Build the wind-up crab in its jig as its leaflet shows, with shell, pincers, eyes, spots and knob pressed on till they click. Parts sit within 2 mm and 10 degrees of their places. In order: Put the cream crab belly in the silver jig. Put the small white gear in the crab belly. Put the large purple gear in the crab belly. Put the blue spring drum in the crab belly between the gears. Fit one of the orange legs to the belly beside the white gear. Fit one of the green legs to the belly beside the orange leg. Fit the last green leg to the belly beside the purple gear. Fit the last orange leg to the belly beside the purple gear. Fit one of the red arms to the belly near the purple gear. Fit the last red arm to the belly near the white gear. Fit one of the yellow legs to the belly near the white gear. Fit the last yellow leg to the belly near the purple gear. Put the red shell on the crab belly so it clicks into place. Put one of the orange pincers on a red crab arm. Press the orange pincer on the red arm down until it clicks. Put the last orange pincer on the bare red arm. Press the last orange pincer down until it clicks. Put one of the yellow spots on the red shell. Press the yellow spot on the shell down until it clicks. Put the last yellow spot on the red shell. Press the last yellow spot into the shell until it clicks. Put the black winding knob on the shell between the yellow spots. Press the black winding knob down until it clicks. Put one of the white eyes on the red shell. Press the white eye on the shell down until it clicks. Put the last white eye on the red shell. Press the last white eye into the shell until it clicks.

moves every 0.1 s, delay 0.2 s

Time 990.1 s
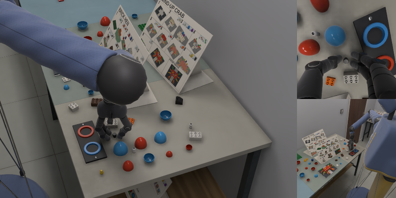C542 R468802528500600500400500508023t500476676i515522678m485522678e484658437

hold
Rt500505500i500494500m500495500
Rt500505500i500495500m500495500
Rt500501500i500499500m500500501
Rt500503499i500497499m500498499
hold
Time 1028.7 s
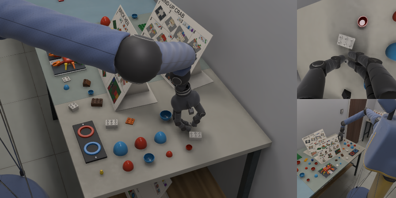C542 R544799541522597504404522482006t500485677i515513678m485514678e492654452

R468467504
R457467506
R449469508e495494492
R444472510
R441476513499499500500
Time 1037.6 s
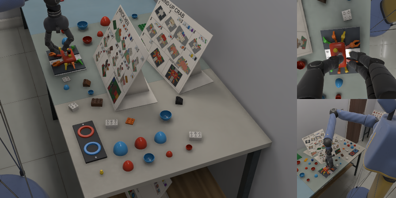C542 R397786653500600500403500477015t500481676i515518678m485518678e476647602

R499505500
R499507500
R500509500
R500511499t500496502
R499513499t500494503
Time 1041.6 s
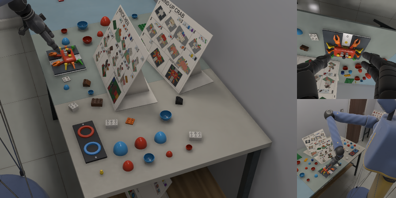C542 R389777652540589522454499589090t500443677i515556678m485556678e445642631

R493500500502504493500e454487520
R495499500501502494500e469493513
R496500499501501496500e476494509
R497500499e479490506
hold
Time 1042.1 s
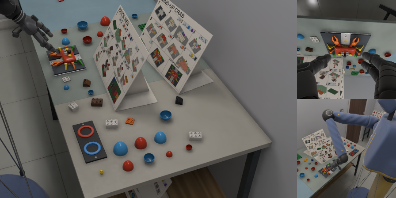C542 R385777652554581521464500593090t500443677i515556678m485556678e414633646

hold
R499499499500500500500
hold
hold
hold
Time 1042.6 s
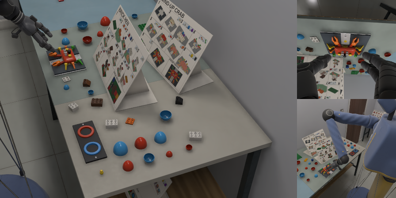C542 R385778652555581521464500593090t500443677i515556678m485556678e410631646

hold
hold
hold
hold
hold
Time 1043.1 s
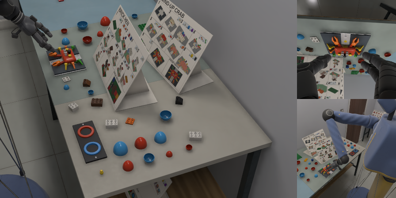C542 R385777652555581521464500593090t500443677i515556678m485556678e410631646

hold
hold
hold
hold
hold
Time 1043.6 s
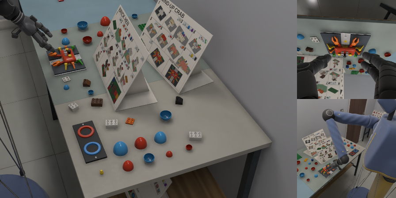C542 R385778652555581521464500593090t500443677i515556678m485556678e411631646

done
